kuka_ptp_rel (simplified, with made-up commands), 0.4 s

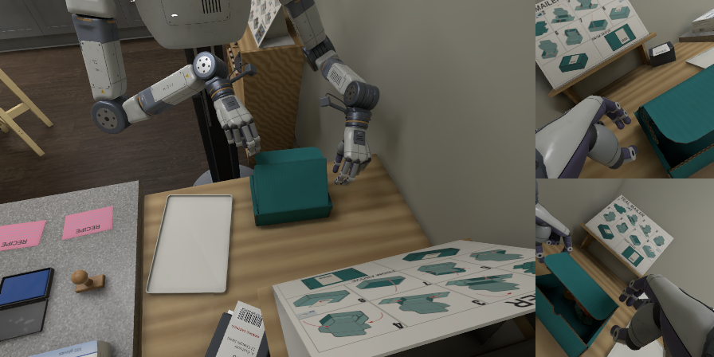R joints 19 13 -71 126 -30 -85 55, 396 69 190, 40 12 -91, 88 24 42, 41, tips 15 19 124, 24 75 126, 6 75 125, -10 40 66, -22 39 59. L joints -11 28 10 112 50 -56 -8, 478 309 106, 17 -26 -95, -97 15 -21, 35, tips 14 -22 125, 24 -72 125, 6 -72 125, -10 -40 66, -22 -40 59. Torso joints 886. Base. Camera 899 -7 747, -57 15 -81, 23 97 2

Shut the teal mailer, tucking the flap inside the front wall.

R: PTP_REL {A1 3.93, A2 -9.92, A3 -0.34, A4 -12.61, A5 0.10, A6 1.68, A7 1.05}
R: GRIP(41.5)
L: PTP_REL {A1 -1.09, A2 -7.64, A3 1.10, A4 5.42, A5 -16.69, A6 -4.33, A7 13.72}
